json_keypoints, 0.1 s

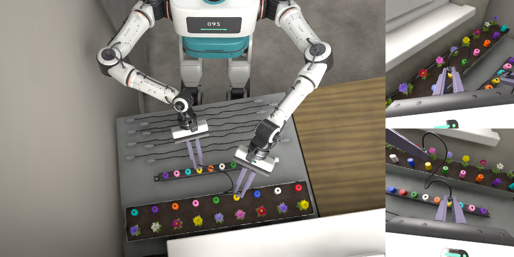R 642 -44 893, 67 20 -71, 29 -96 1, 14. L 745 109 933, 65 -29 -71, -40 -91 0, 14. Base. Camera 919 28 2081, -33 -8 -94, -5 100 -6
{"right": {"points": [561.0, -67.6, 978.6, 637.0, -27.6, 893.1, 646.8, -60.3, 893.3]}, "left": {"points": [667.6, 143.2, 1018.0, 738.1, 93.4, 933.0, 751.9, 124.6, 933.0]}, "base": [0.0, 0.0, 0.000]}

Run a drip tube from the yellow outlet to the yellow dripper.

{"right": {"points": [561.2, -67.7, 969.2, 639.3, -33.9, 884.0, 645.0, -53.1, 884.0]}, "left": {"points": [667.9, 142.9, 1008.7, 741.2, 99.6, 923.6, 749.3, 117.9, 923.6]}, "base": [0.0, 0.1, 0.000]}
